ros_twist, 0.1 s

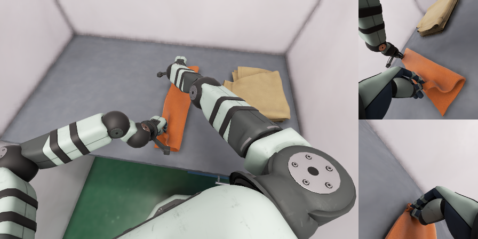R 731 -329 845, 29 -20 -93, 78 -51 36, 0, tips 11 31 103, 18 40 105, 4 42 105, -11 38 102. L 406 -93 894, 1 0 -100, -70 72 -1, 0, tips 13 -48 101, 20 -52 105, 4 -31 99, -10 -40 102. Base. Head -26 60. Camera 115 -29 1510, 44 -22 -87, -44 -90 0

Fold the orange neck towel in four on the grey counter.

right_twist: {linear: {x: 0.000, y: 0.000, z: 0.000}, angular: {x: 0.00, y: 0.00, z: 0.00}}
right_gripper: {position: 0.000}
right_thumb: {thumb_x: 0.000, thumb_y: 0.000, thumb_z: 0.000}
right_index: {index_x: 0.000, index_y: 0.000, index_z: 0.000}
right_middle: {middle_x: 0.000, middle_y: 0.000, middle_z: 0.000}
right_ring: {ring_x: 0.000, ring_y: 0.000, ring_z: 0.000}
left_twist: {linear: {x: -0.007, y: -0.013, z: -0.013}, angular: {x: 0.00, y: 0.00, z: 0.00}}
left_gripper: {position: 0.000}
left_thumb: {thumb_x: 0.000, thumb_y: 0.000, thumb_z: 0.000}
left_index: {index_x: 0.000, index_y: 0.000, index_z: 0.000}
left_middle: {middle_x: 0.000, middle_y: 0.000, middle_z: 0.000}
left_ring: {ring_x: 0.000, ring_y: 0.000, ring_z: 0.000}
cmd_vel: {linear: {x: 0.000, y: 0.000}, angular: {z: 0.00}}
head: {pan: 0.00, tilt: 0.00}
